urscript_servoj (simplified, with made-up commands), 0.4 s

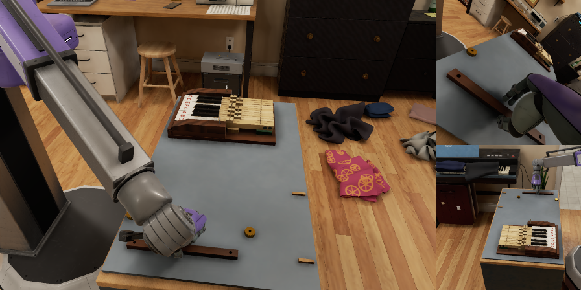R joints 40 68 263 27 -94 -135, 565 -331 36, 0 0 -100, 0 100 0, 28, tips 15 26 122, 24 69 123, 7 69 123, -9 31 78, -18 32 70. Torso joints 688. Base. Camera 699 -758 663, -9 79 -61, 99 12 0
servoj([0.6955, 1.1910, 0.263, 0.4790, -1.6347, -2.3480])
rq_move(178)
set_thumb([0.015, 0.026, 0.122])
set_index([0.024, 0.069, 0.123])
set_middle([0.007, 0.069, 0.123])
set_ring([-0.009, 0.031, 0.078])
set_little([-0.018, 0.032, 0.070])
set_torso([0.688])
set_base([0.000, 0.000, 0.0000])

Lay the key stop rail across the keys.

servoj([0.6958, 1.1754, 0.267, 0.4785, -1.6200, -2.3562])
set_thumb([0.015, 0.025, 0.122])
set_index([0.024, 0.068, 0.123])
set_little([-0.018, 0.033, 0.070])
